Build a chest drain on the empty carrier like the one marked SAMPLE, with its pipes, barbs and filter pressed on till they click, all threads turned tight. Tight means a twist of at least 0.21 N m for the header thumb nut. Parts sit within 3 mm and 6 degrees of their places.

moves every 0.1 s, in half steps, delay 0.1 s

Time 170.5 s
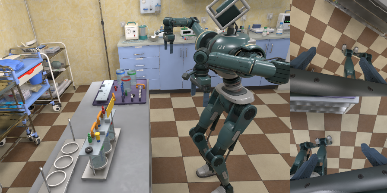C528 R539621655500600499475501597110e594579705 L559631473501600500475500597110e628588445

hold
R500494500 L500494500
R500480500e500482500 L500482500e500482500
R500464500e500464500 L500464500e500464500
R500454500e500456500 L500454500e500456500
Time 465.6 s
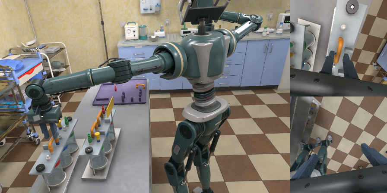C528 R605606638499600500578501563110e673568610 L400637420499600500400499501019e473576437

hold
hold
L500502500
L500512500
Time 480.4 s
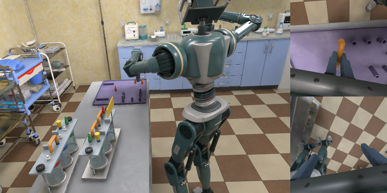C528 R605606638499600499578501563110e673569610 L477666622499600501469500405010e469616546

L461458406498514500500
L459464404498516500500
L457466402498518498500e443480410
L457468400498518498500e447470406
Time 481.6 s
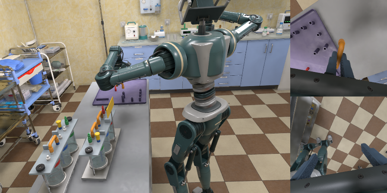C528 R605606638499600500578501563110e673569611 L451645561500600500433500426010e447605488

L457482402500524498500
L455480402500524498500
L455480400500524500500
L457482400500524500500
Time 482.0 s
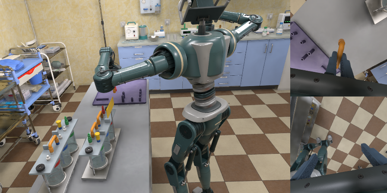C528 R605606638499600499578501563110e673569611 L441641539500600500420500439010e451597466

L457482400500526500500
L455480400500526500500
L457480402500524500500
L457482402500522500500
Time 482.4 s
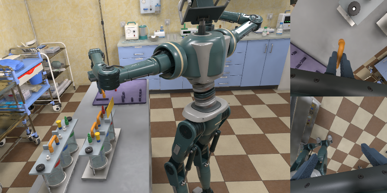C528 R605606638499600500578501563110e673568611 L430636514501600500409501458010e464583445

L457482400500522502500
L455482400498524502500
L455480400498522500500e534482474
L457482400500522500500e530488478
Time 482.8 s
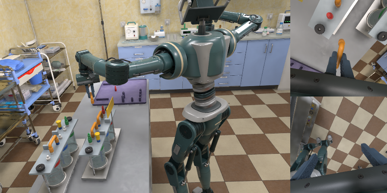C528 R605606638499600500578501563110e673569611 L421631492500600500404500474010e473576437

L457482400500520500500e526490482
L457484400498520500500
L457490400498518500500
L455496398500516502500
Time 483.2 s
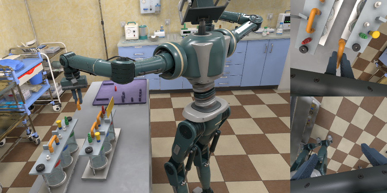C528 R605606638499600500578501563110e673569611 L413628473501600500401501487010e477575435

L455504402500516502500
L457520406498514502500
L463536420498510500500
L478548448498506500500
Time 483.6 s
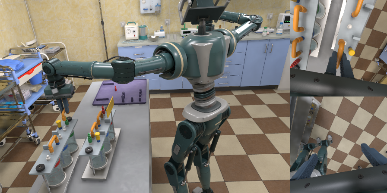C528 R605606638499600500578501563110e673569611 L403629451501600500400501498010e476575435

L490544478498504502500
L496524494
hold
hold
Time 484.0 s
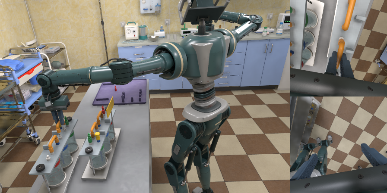C528 R605606638499600500578501563110e673569611 L400637444500600499400500501010e474576436

hold
L500504500
L500508500502500498500
L498510502
L498512502
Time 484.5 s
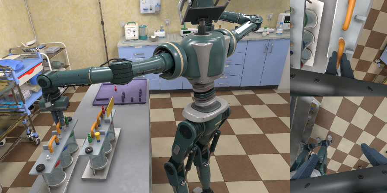C528 R605606638499600500578501563110e673569611 L400638444501600500400501501010e474577437

L498512502
L500512500
L500510500
L500510500
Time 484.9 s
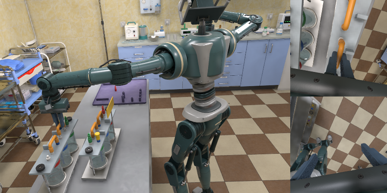C528 R605606638499600500578501563110e673569611 L400641444501600500400501501010e473577437

L500512500
L500512500
L500508500
L500506500
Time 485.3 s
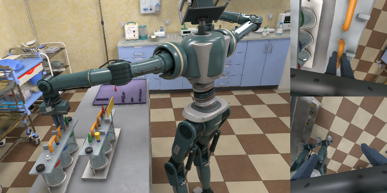C528 R605606638499600500578501563110e673569611 L400643444501600500400501501010e473577437

hold
hold
L500514500
L500522500
L500530500
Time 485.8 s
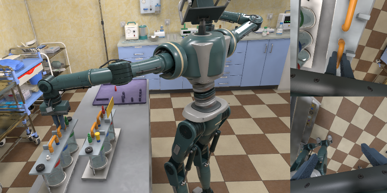C528 R606606638499600500578501563110e673569611 L400643444500600500400500501010e473577437

L498536500
L498538500
L500536500498500496500
L500526500e498512500
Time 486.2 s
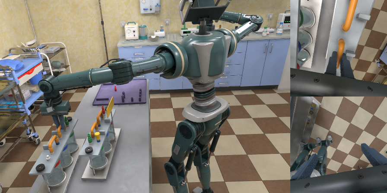C528 R606606639499600499578501563110e673569611 L400643444499600500400499501010e473577437

L500516500
L498514500
hold
L500512500
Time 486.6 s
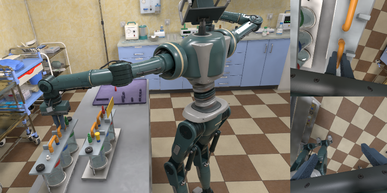C528 R606606638499600500578501563110e673569611 L400643444500600500400500500010e473579437

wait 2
L500506500
L500500500
L500498500
hold
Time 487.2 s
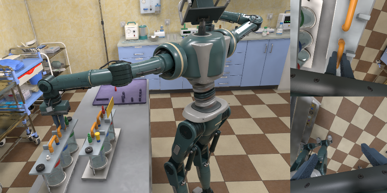C528 R605606638499600500578501563110e673569611 L400643444501600499400501501010e473578437

hold
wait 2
L500498500
hold
hold
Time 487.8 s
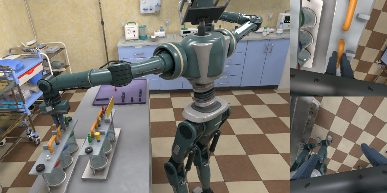C528 R605606638499600500578501563110e673569611 L400642444501600499400501501010e473578437

hold
L500500500500500500518
hold
hold
hold
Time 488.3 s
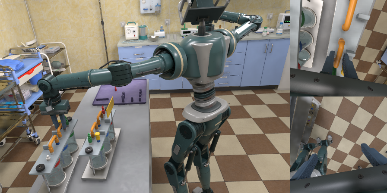C528 R605606638499600500578501563110e673569611 L400642444501600499400501501026e473578437

hold
hold
L500490500
L500470500
L500468500
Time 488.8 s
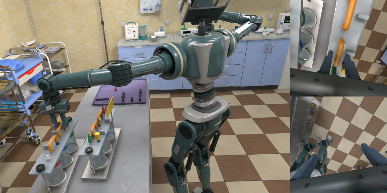C528 R605606638499600500578501563110e673569611 L400639444501600499400501501028e474578437

L500484500
hold
hold
hold
L500500500502500500472
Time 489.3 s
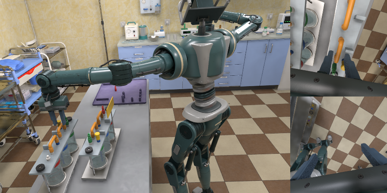C528 R605606638499600500578501563110e673569611 L400637444501600499400501501028e474577437

hold
L500500500500500500500
hold
hold
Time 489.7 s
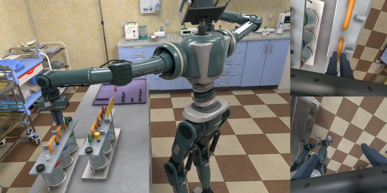C528 R605606638499600500578501563110e673569611 L400637444501600500400501501004e474578437

hold
L500506500
L500518500
L500522500
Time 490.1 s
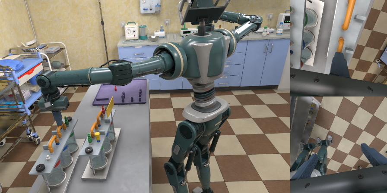C528 R605606638499600500578501563110e673569611 L400638444501600500400501501000e474578437

L500526500
L500528500
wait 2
L498532500
L498536500
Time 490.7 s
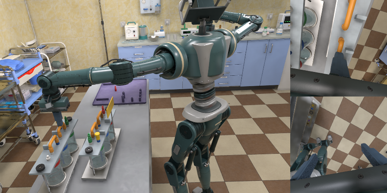C528 R606606639499600499578501563110e673569611 L400638444500600500400500500000e474577437

hold
hold
L498536500
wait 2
L498540500
L498542500
L498542500
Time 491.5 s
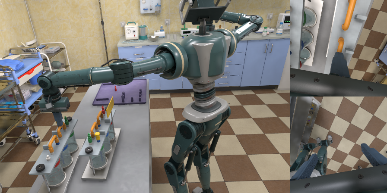C528 R606606639499600499578501563110e673569611 L400639444499600500400499500000e474578437

hold
hold
L498536500498502492500
L500532500496502490500
L500530500
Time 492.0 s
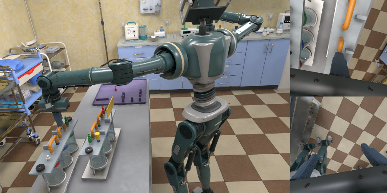C528 R606606639499600499578501563110e673569611 L400639444501600500400501500000e473578437

hold
hold
L496504498500500500500
hold
hold
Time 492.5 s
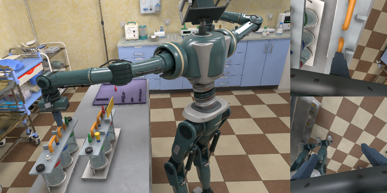C528 R606606639499600499578501563110e673569611 L400638444502600500400502500000e473578437

hold
L500500500500500500500
hold
hold
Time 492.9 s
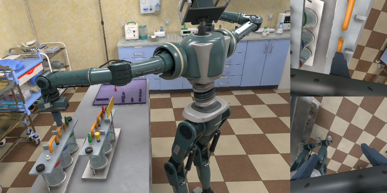C528 R606606638499600500578501563110e673569611 L399638444502600500400502500000e473578437

hold
hold
L500502500500500500528
hold
hold
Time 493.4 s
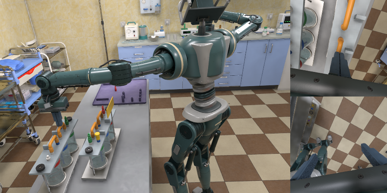C528 R605606638499600500578501563110e673569611 L399638444501600500400501500005e473578437

hold
hold
hold
L500516498498500498500
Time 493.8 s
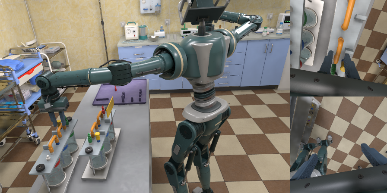C528 R605606638499600500578501563110e673569611 L400639444502600500400502500028e473578437

L502546498498502496500
L502552500
L502528502
hold
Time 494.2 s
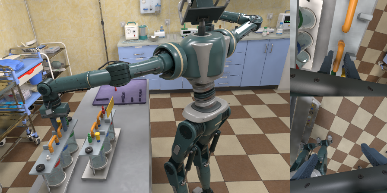C528 R606606638499600500578501563110e673569611 L400646444503600499400503501028e472579438

hold
hold
L500506500498500498472
hold
hold
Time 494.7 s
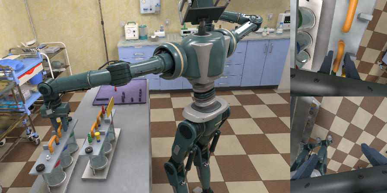C528 R606606638499600500578501563110e673569611 L400646444502600499400502501025e472579438

hold
hold
hold
hold
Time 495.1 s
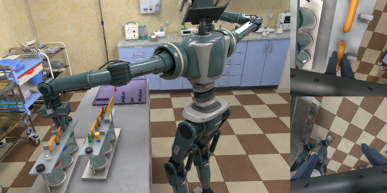C528 R606606638499600500578501563110e673569611 L400646444503600498400503501011e472579438

hold
hold
L498504500
hold
hold
L498502502
hold
L498500500
hold
hold
hold
L498498502
hold
hold
L500500500
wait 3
L500500500500500500518
hold
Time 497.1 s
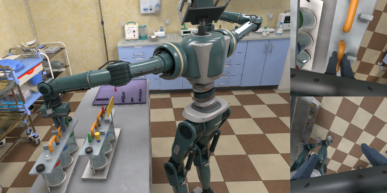C528 R605606638499600500578501563110e673569611 L400646444503600498400503501011e472578438

hold
hold
L496502500
hold
